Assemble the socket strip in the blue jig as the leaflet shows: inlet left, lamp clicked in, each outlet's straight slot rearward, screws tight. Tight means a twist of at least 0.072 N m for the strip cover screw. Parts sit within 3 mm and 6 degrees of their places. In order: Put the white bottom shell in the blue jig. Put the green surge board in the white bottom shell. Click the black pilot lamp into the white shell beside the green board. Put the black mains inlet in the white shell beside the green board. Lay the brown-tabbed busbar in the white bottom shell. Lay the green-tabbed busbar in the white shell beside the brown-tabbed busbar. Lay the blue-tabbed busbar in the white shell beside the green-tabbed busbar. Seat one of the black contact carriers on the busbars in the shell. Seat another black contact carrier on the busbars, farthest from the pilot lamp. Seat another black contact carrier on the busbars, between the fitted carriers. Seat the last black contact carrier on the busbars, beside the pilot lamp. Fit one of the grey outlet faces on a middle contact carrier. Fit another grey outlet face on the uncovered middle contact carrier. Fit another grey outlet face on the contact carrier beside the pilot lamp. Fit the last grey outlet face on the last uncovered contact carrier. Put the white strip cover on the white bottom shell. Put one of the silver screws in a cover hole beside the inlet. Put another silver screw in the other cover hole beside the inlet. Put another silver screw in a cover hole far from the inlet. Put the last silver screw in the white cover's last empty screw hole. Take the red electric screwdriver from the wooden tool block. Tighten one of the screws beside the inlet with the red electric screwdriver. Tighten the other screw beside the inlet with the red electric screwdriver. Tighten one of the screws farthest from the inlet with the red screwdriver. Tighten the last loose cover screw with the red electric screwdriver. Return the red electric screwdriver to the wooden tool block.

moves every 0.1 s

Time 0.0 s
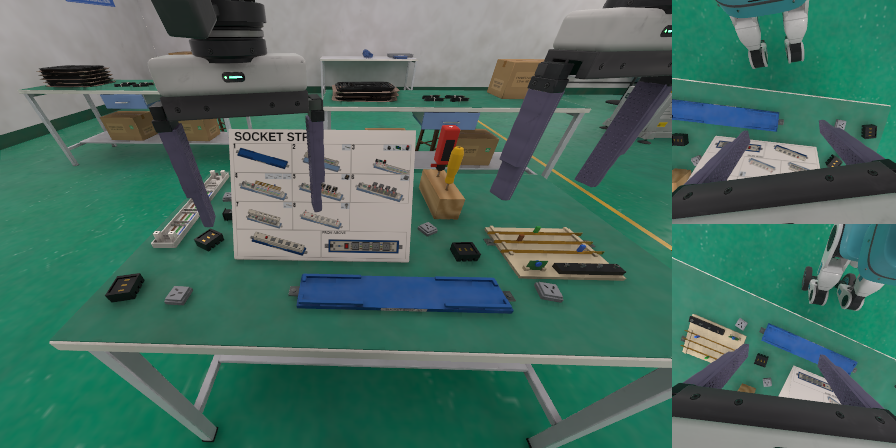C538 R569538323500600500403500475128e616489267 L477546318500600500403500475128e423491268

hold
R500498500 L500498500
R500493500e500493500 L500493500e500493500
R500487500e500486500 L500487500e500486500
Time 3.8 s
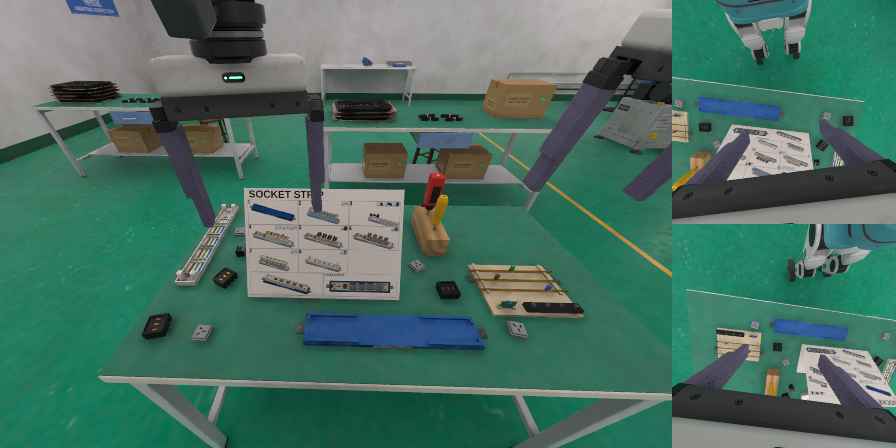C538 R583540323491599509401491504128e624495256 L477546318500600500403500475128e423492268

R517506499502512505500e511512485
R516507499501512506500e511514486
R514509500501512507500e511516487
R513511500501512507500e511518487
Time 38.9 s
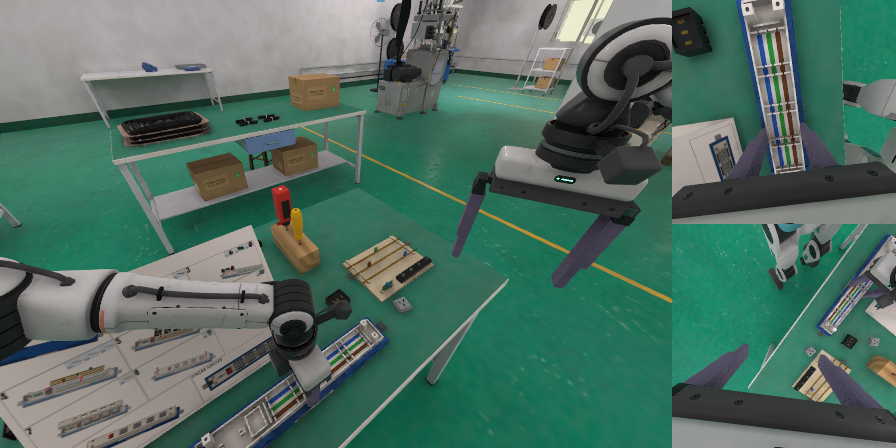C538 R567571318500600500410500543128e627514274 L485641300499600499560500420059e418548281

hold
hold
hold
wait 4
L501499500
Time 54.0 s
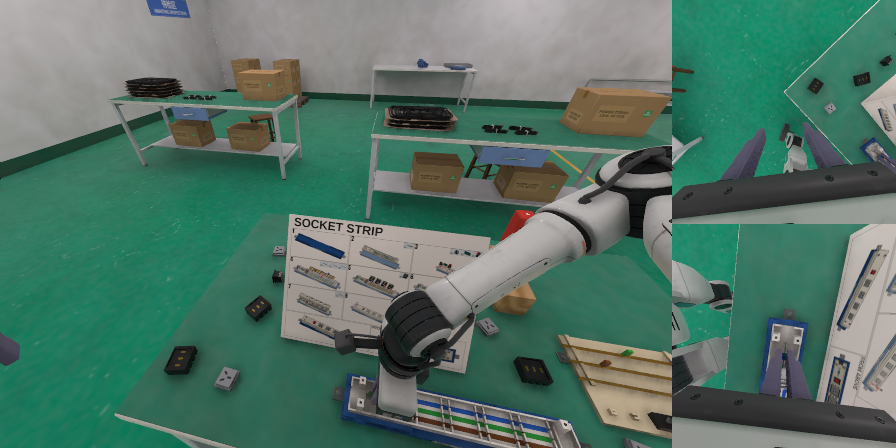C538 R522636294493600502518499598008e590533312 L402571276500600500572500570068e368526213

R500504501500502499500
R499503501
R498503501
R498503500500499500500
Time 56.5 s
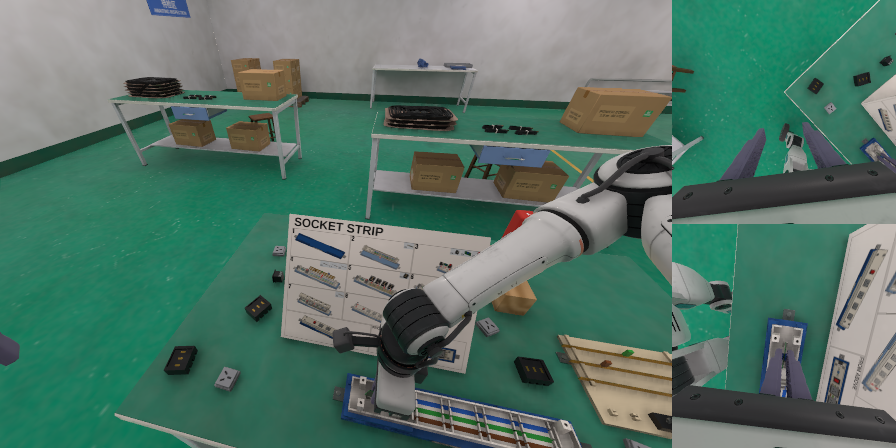C538 R521635294494600501519500598008e590533312 L402571276500600500572500570068e368526213

R500495500
hold
hold
R500500500
hold
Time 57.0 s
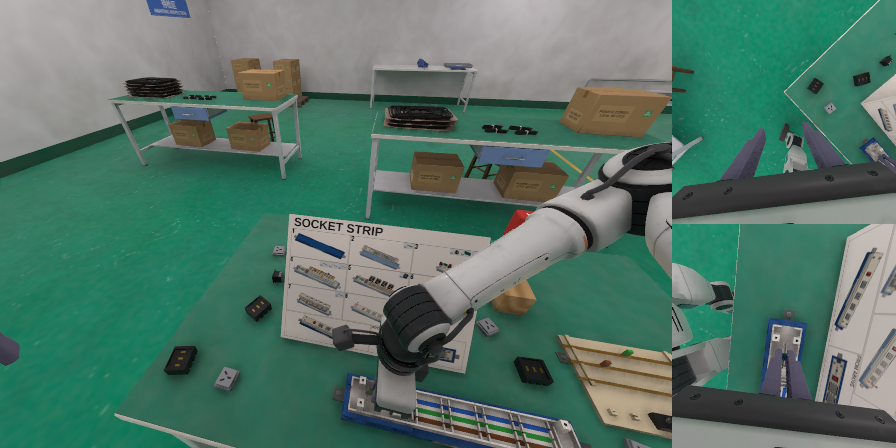C538 R521634294494600502519500598008e590532312 L402571276500600500572500570068e368526213

R500500500499500499500
R501501500499500495500
R501502500498500490500e473496509
R501502500497499487500
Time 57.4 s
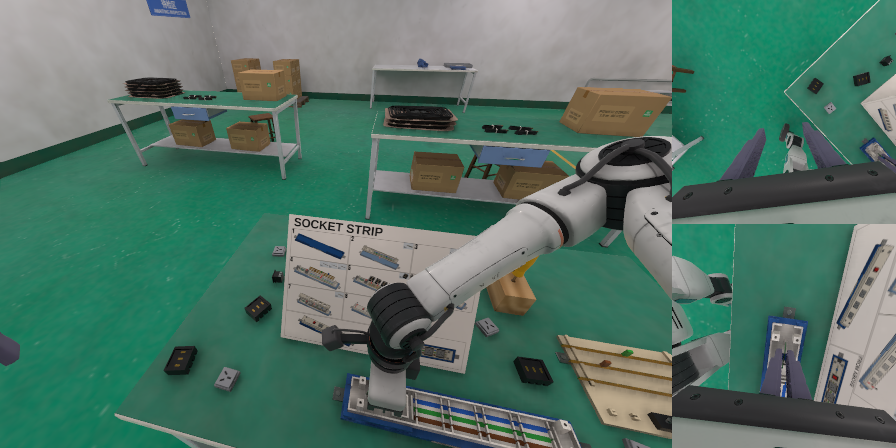C538 R521634294504600499519500598008e584532314 L402571276499600500572501570068e368526213

R501502500497499486500
R501503499497500488500
R501503499498500491500
R500504500
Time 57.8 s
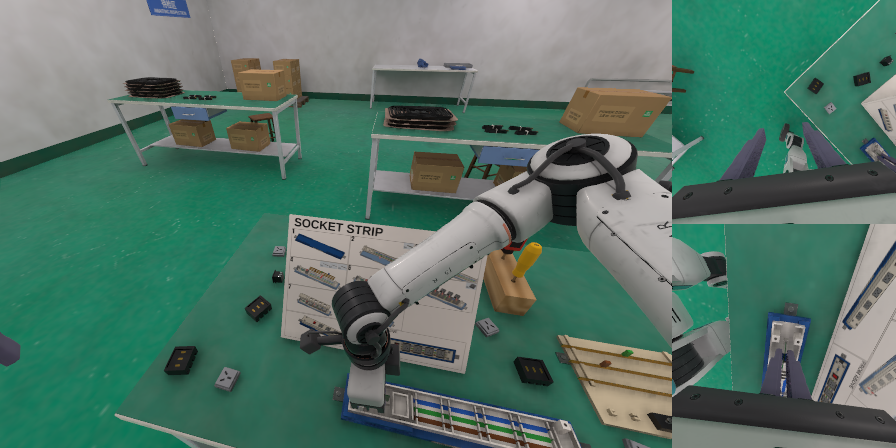C538 R522636294520598496518501598008e571532316 L402571276499600500572501570068e368526213

R500504500
hold
hold
hold
R500502500
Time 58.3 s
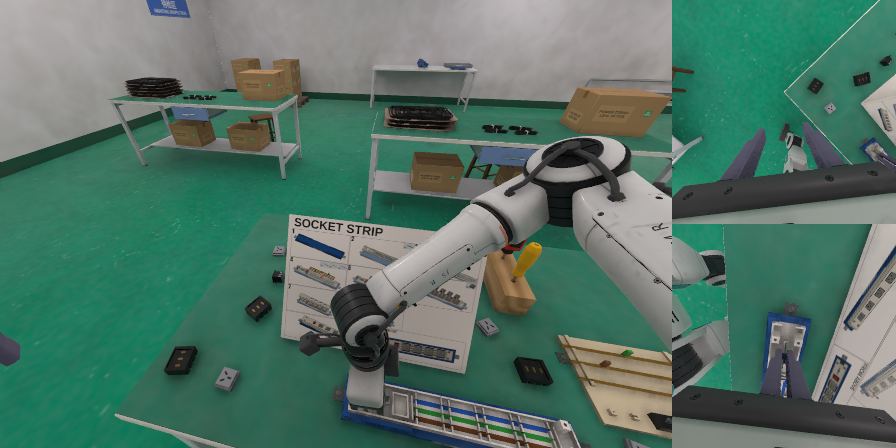C538 R522636294520598496518500598008e571533317 L402571276500600500572500570068e368526213

R500503500
R500504500
R500504500
hold
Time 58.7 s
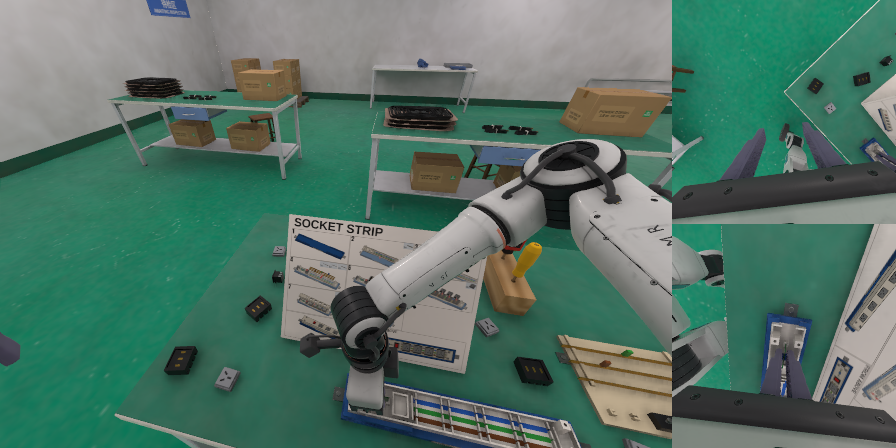C538 R522638294520598496518501598008e570534317 L402571276500600500572500570068e368526213

hold
R500501500500500500512
hold
hold
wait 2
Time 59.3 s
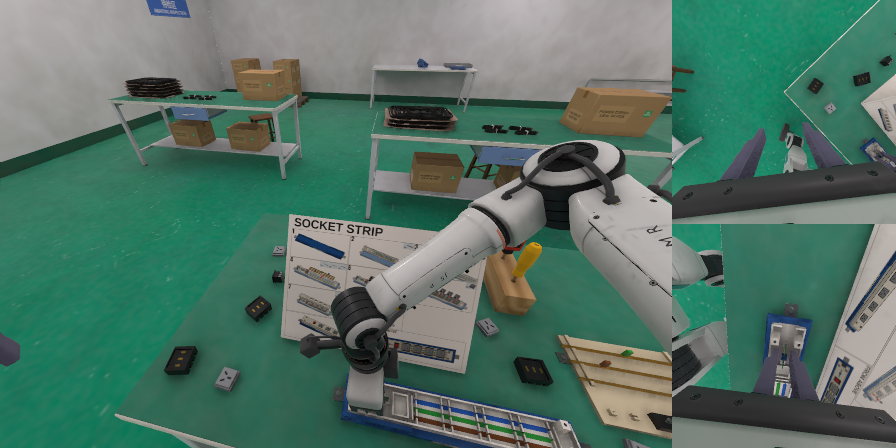C538 R522638294520598496518501598020e570534317 L402571276500600500572500570068e368526213

hold
hold
hold
R500495500
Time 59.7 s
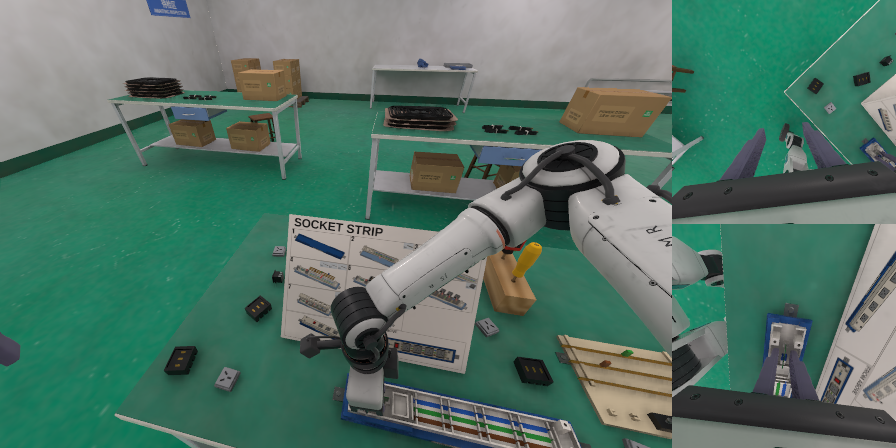C538 R522638294520598496518501598020e570534317 L402571276500600500572500570068e368526213

R500489501
R503480502
R508472504500499500530e516479496
R518467508499497501500e527475491
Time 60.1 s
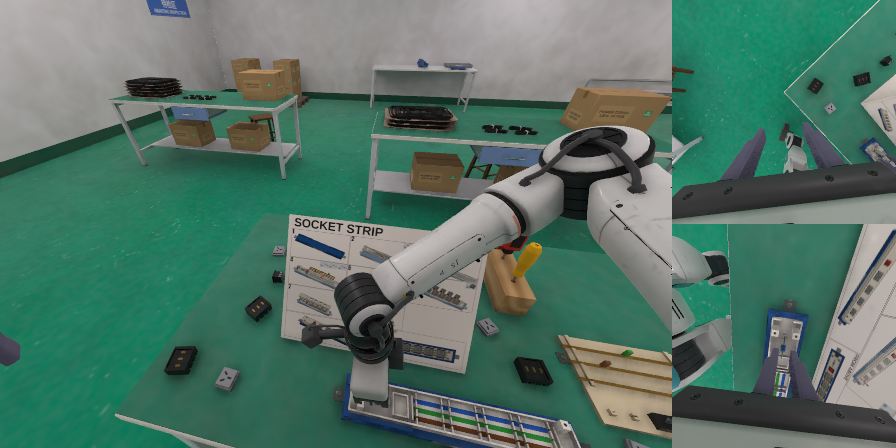C538 R524630295520598496518500598020e574528316 L402571276500600500572500570068e368526213

R526466512499495501500
R532466516499494502500
R534466519499494502500
R535467520499494501500
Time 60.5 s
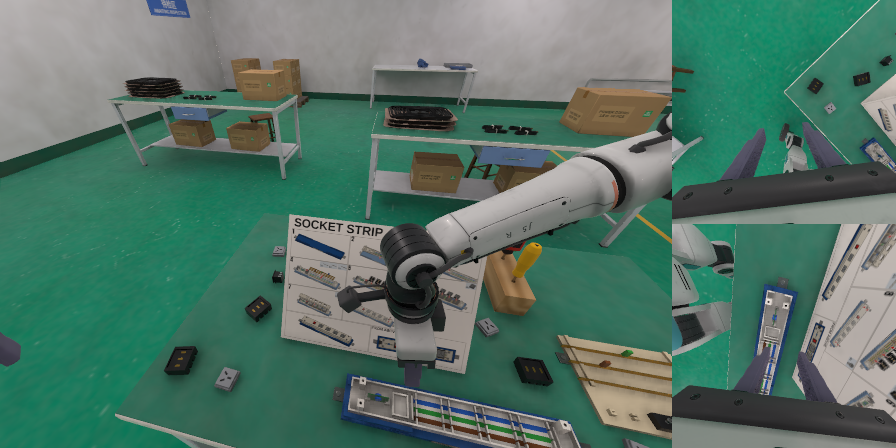C538 R537615302516599496509502600050e595519307 L402571276500600500572500570068e368526213

R534467521499494501500
R533466523499494501500
R532466525499493501500
R531466526500493501500
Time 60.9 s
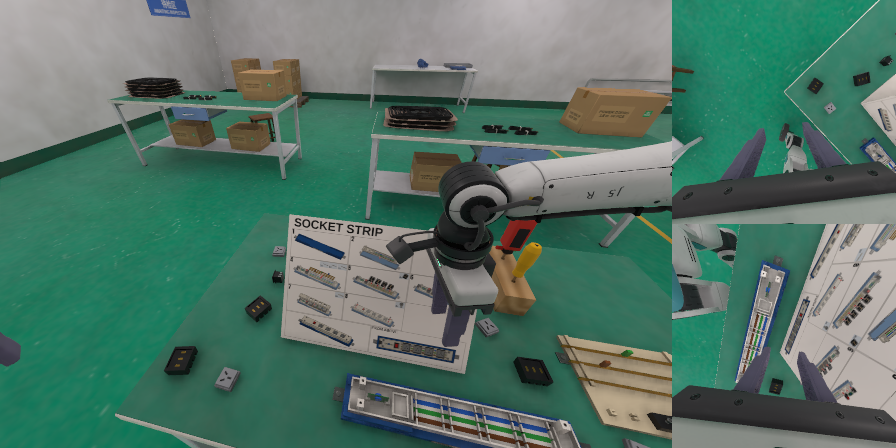C538 R551600312513599497499504600050e613518295 L402571276500600500572500570068e368526213

R529465527500494501500e520496478
R528465527500494501500
R527465529500493501500
R526466531500493501500
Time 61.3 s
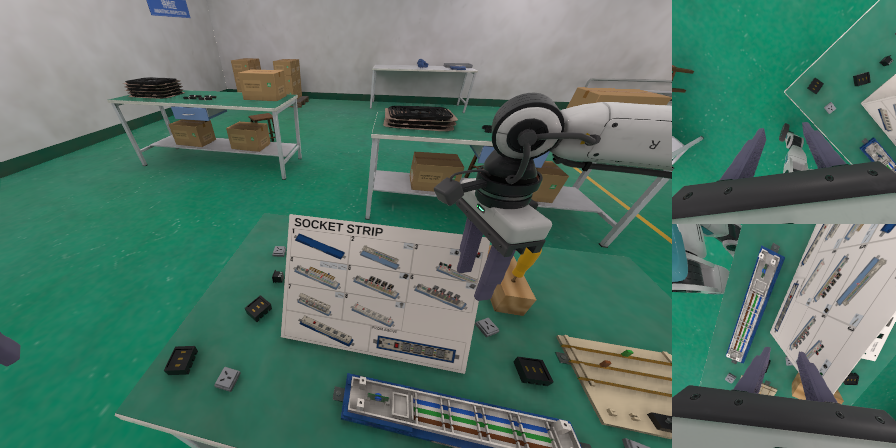C538 R563584324510599498489503599050e620517286 L402571276500600500572500570068e368526213

R525467532500493501500
R524472534500493501500
R524480537500492501500
R523494540500492502500
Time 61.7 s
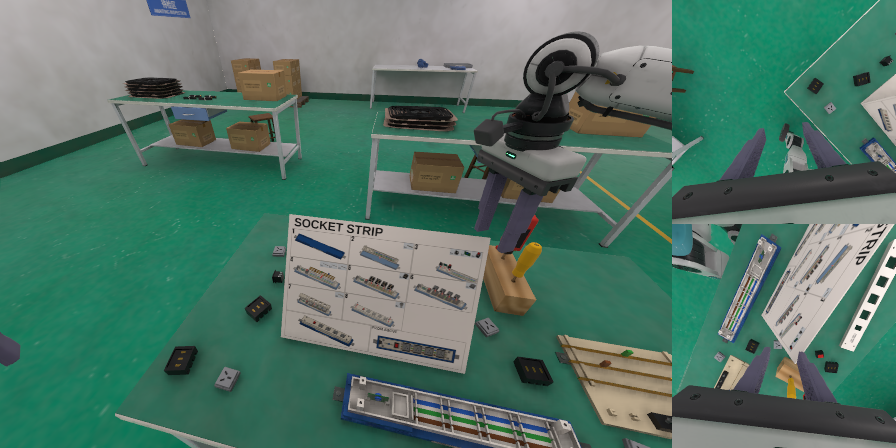C538 R573573337508600498480504598050e620516286 L402571276500600500572500570068e368526213

R521507542501492502500e491499511
R519520541501493501500e490501512
R515530536501493501500
R511539530501494501500
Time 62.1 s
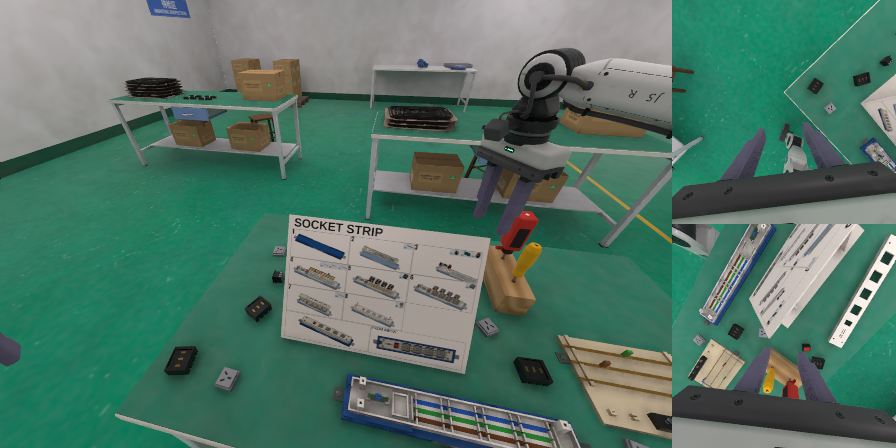C538 R582579356504600498467503594050e616517292 L402571276499600500572500570068e368526213

R509545526502496501500
R507549524502496501500
R506550523501496501500
R505549523501496500500
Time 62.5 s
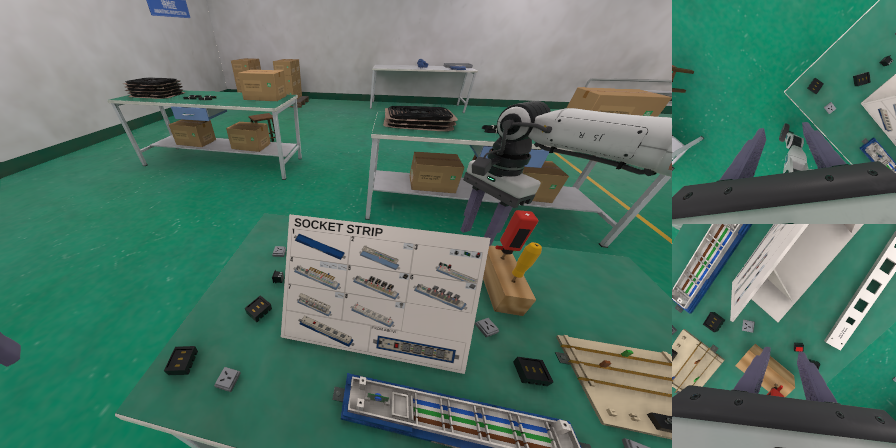C538 R586599367502600498461502592050e611524298 L402571276499600500572500570068e368526213

R504549523501496501500
R504549523501497501500
R504549523502497501500
R502546519502497501500
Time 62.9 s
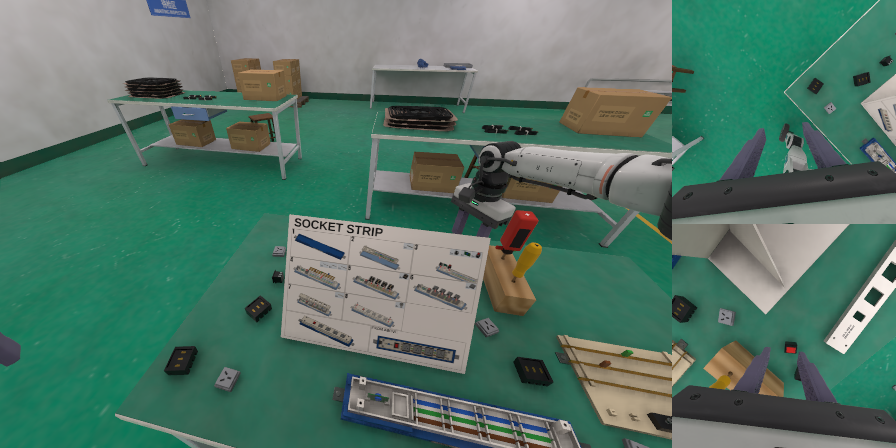C538 R588620377501600499456501590050e602535306 L402571276499600500572500570068e368526213

R502540514501498500500
R500529509
R500518504501499500500
R500508501
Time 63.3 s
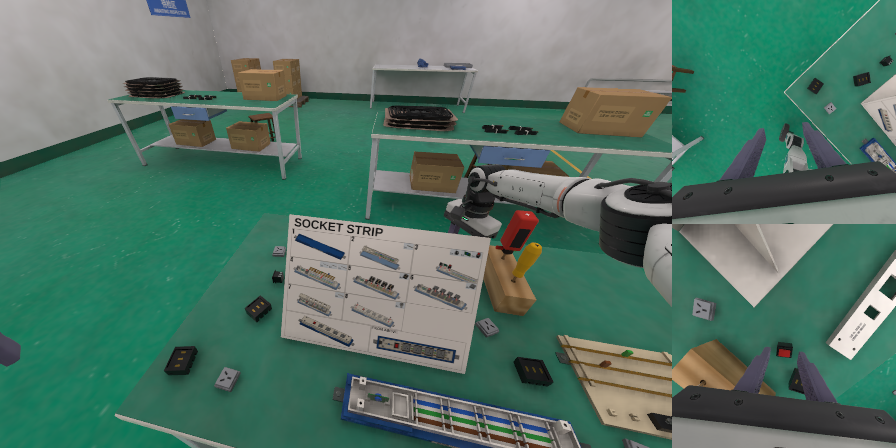C538 R588633380500600499454501589050e595543309 L402571276500600500572500570068e368526213

R500503500
hold
hold
R500502501500499500500
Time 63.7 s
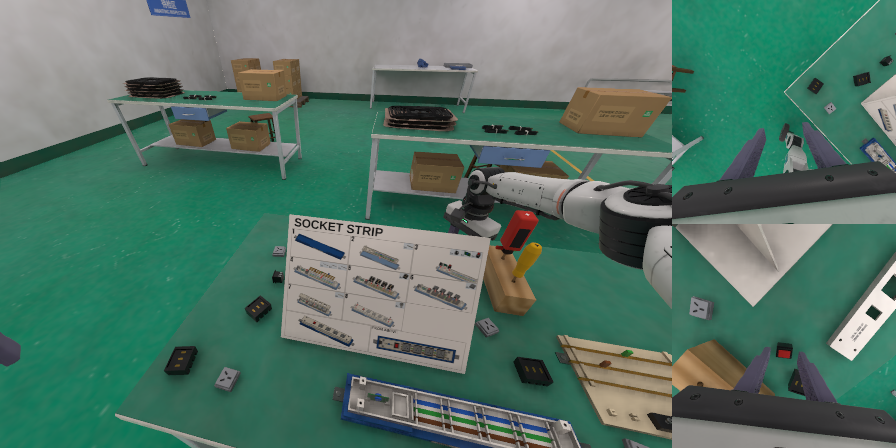C538 R588634381500600500454500589050e595543309 L402571276500600500572500570068e368526213

R499504501
R499508500500499500500
R499511500
R500512500
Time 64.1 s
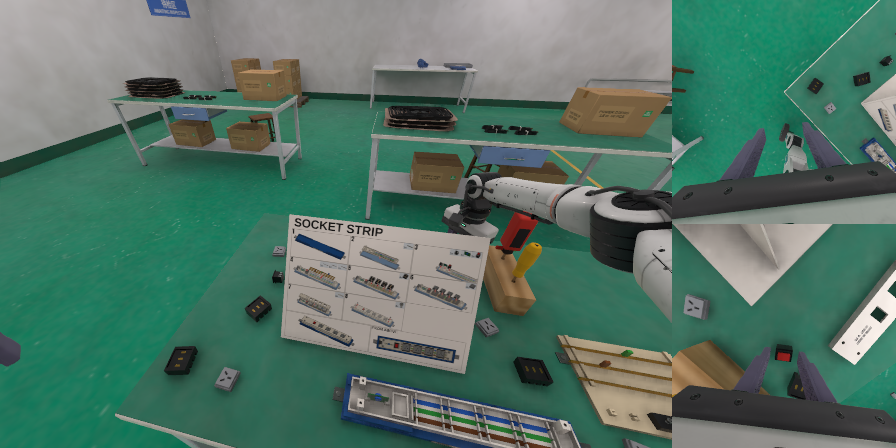C538 R588637381500600500453500588050e594546310 L402571276500600500572500570068e368526213

R500511500
R500509500
R500507500
R500504500
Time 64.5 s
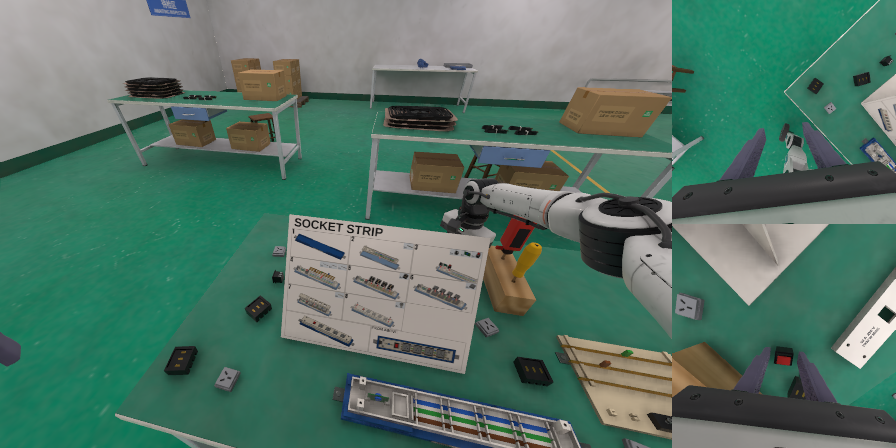C538 R588641381500600500453500588050e592548310 L402571276500600500572500570068e368526213

hold
hold
R501500500500500500460
R500500500500500500460
R500500500500500500460
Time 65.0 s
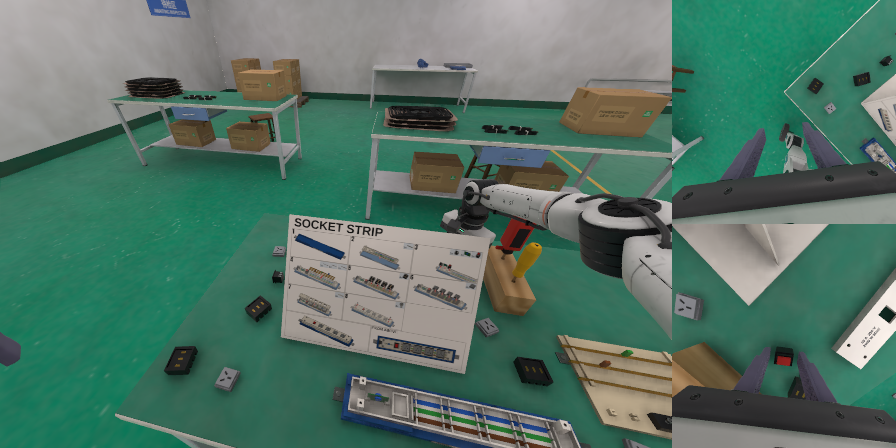C538 R588641381500600500453500588049e592548310 L402571276500600500572500570068e368526213

hold
R500500500500500500460
hold
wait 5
R500496500
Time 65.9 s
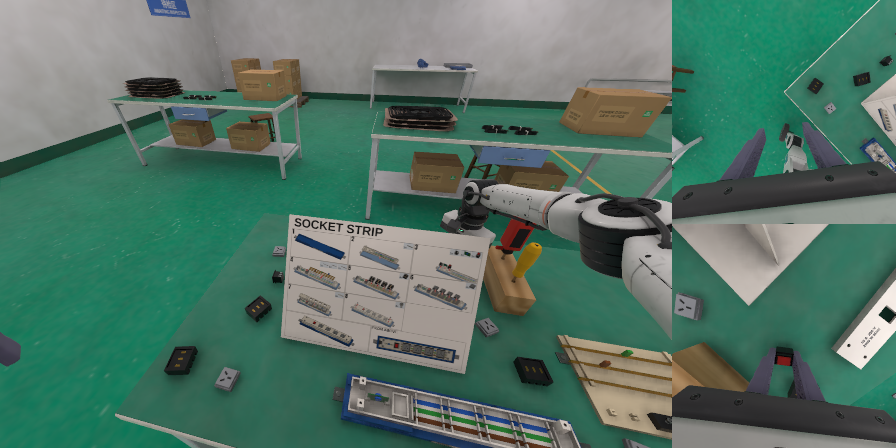C538 R588641381500600500453500588030e592548310 L402571276500600500572500570068e368526213

R500490500
R500479500e506484500
R500468500
R499458497
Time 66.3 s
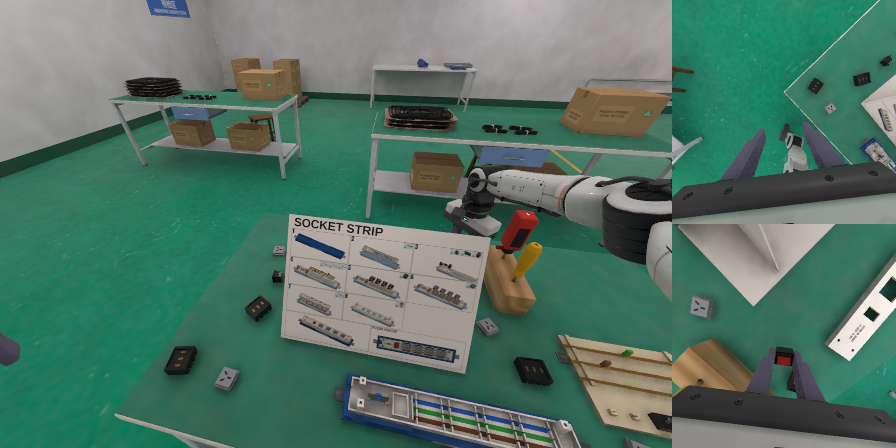C538 R588630381500600500453500588030e595542309 L402571276500600500572500570068e368526213

R496452494500501500500
R493450489500503500500
R490451485499504500500
R489452483499504500500
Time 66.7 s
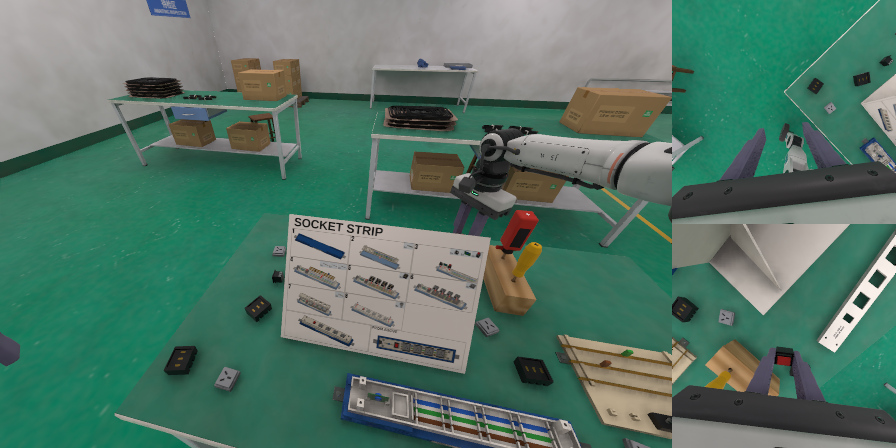C538 R585611377500600501456499590030e604530304 L402571276500600500572500570068e368526213

R489452482499504500500
R488452481499504500500e509477489
R488452481499504501500
R488452481499504501500
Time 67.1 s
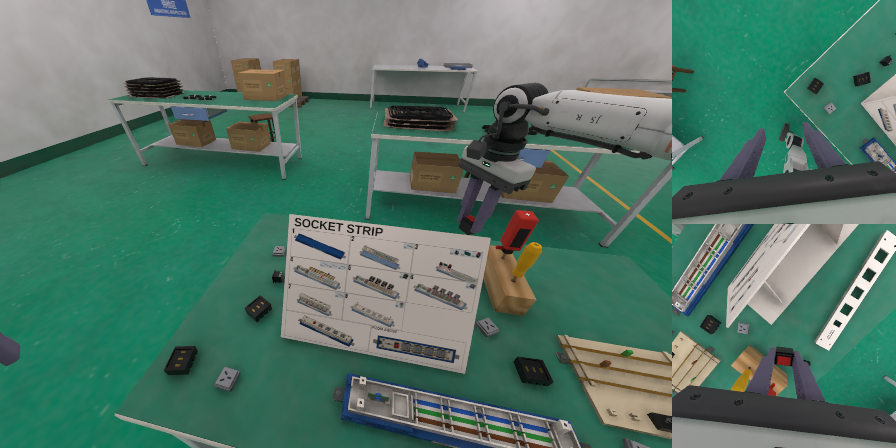C538 R580587367500600501462499593030e609520299 L402571276500600500572500570068e368526213

R487453481499504500500
R485457478499505500500
R483462474499506500500
R479474468499507500500
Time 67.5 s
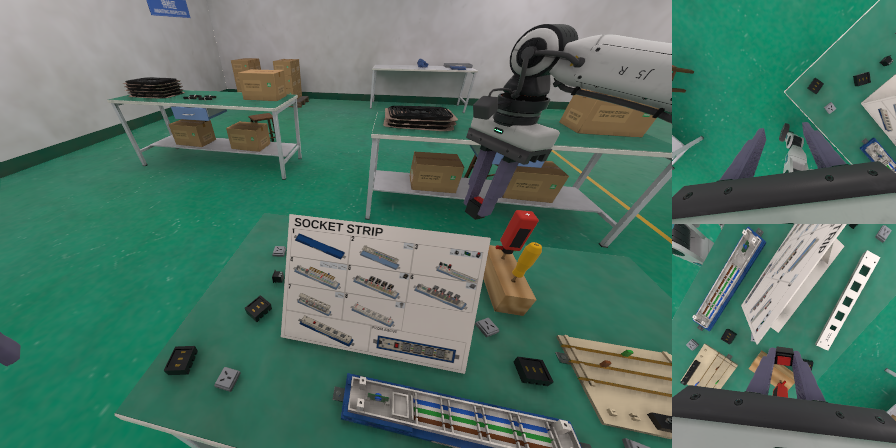C538 R573569357500600501470499595030e612514294 L402571276500600500572500570068e368526213

R476486463499508500500e508492488
R474501460499509500500e510496488
R474513460499509501500
R475524462499508501500
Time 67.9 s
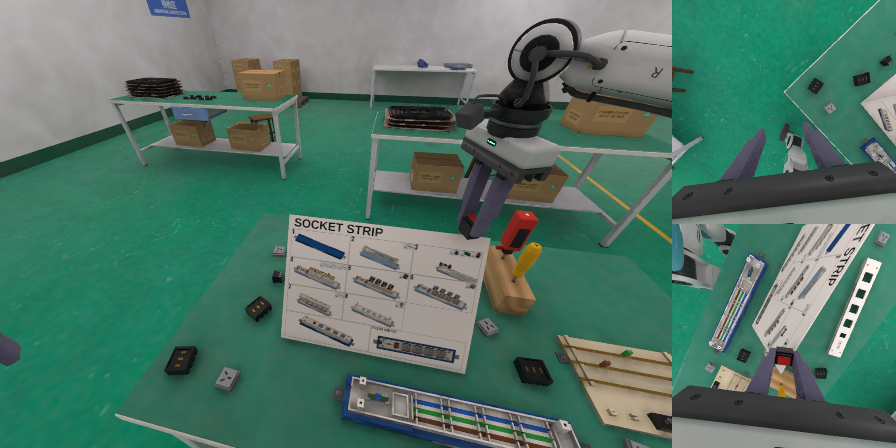C538 R562571340501600501483499598030e616513289 L402571276500600500572500570068e368526213

R477531465499508501500
R478536467499507501500
R478537467499507501500
R478537467499507501500e499505503
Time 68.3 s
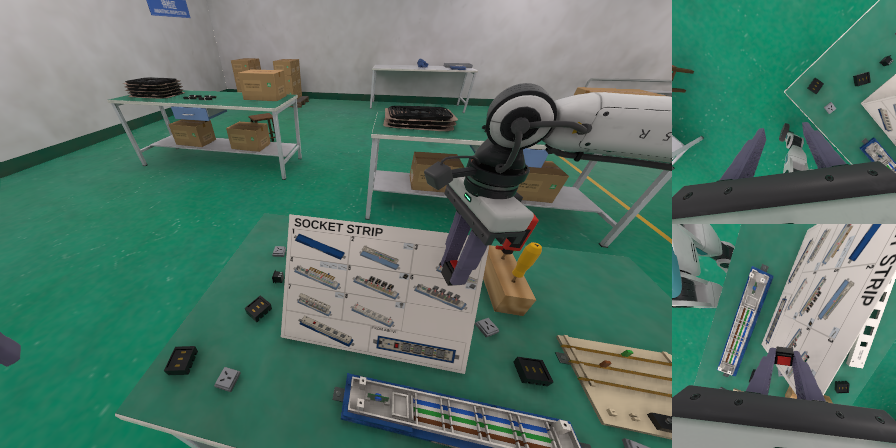C538 R553586325501600500494500600030e618517288 L402571276500600500572500570068e368526213

R478537467499507501500e497503505
R479536468500507501500
R479536468500507501500
R479536468500507501500
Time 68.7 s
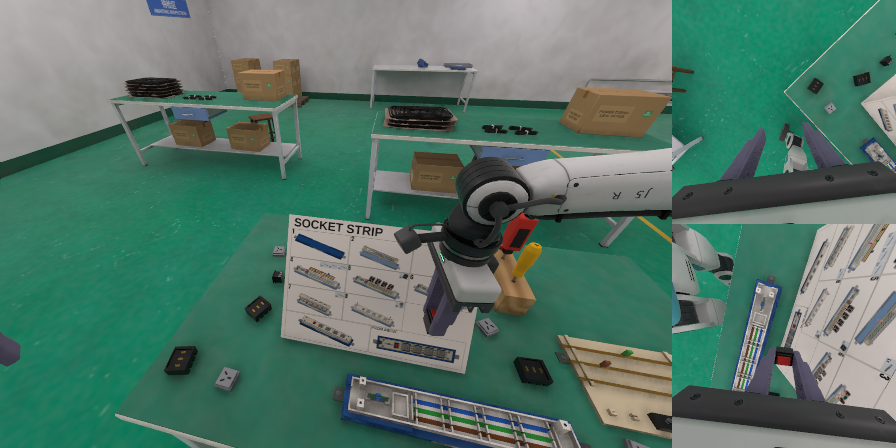C538 R543603310501600500505500600030e615518292 L402571276499600500572500570068e368526213

R479536467500507500500
R479536468500508501500e477505521
R480535469499507501500
R484534474499506501500
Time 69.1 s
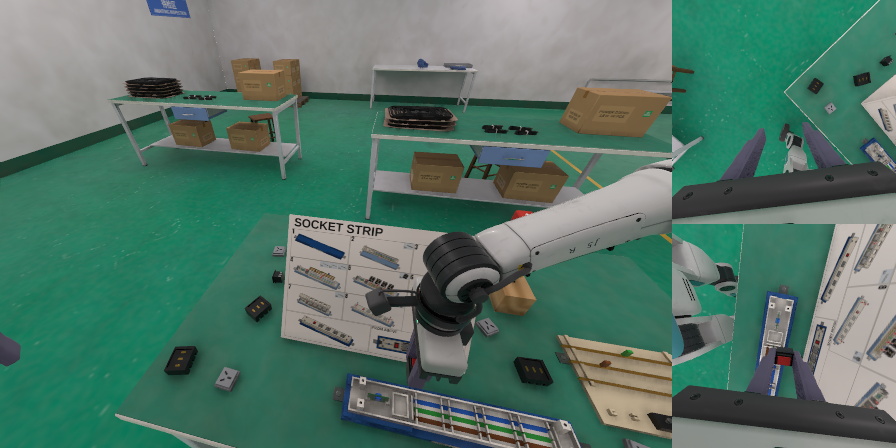C538 R535618296501600500515500599030e605521302 L402571276499600500572501570068e368526213

R488533481500504501500
R493531489500502501500
R497528496
R499520499500501500500e498518504
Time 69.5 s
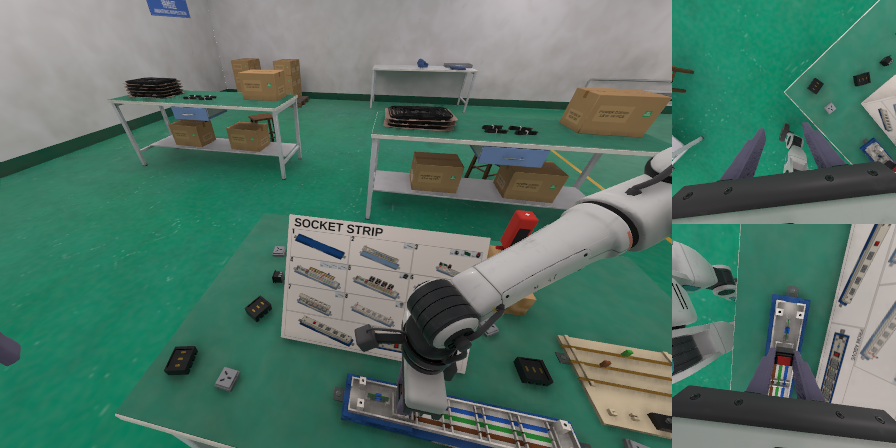C538 R532632292500600499518501598030e598529308 L402571276499600500572500570068e368526213

R500513500e501517501
hold
hold
hold
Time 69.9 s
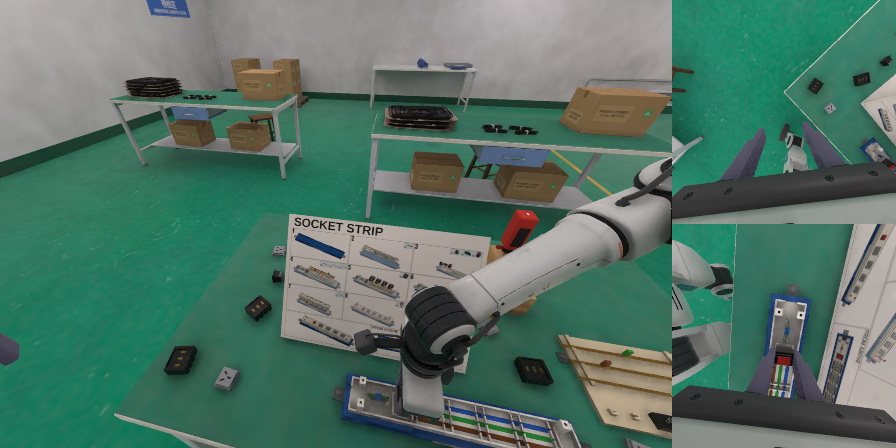C538 R532633292500600500519500598030e598533308 L402570276500600500572500570068e368526213

R500500500
R500501500
R500502500
R499504500
R499505500500500501500
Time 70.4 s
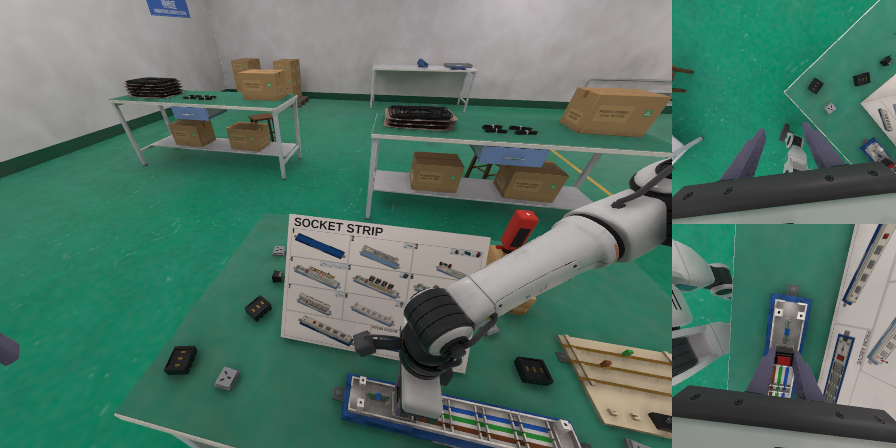C538 R532635292500600500519500598030e597534308 L402571276500600500572500570068e368526213

R500505500
R501505500
R500505500501500500500
hold
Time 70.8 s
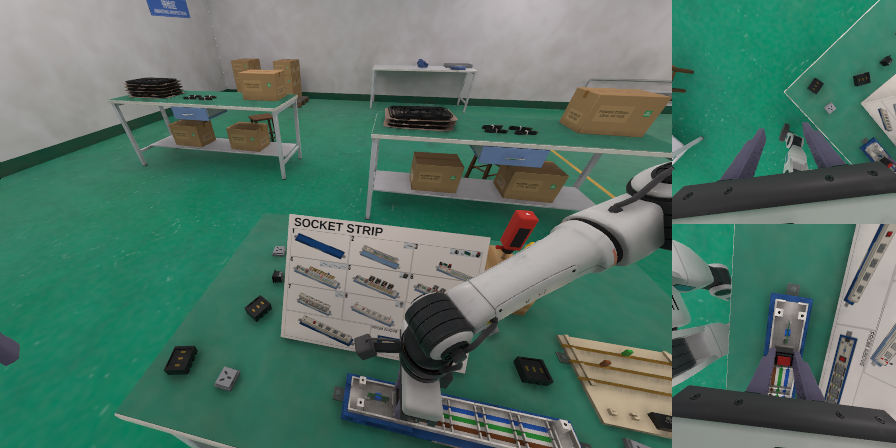C538 R532636292500600500519500598030e598535308 L402571276500600500572500570068e368526213

hold
R500505500
R500508500
R500510500
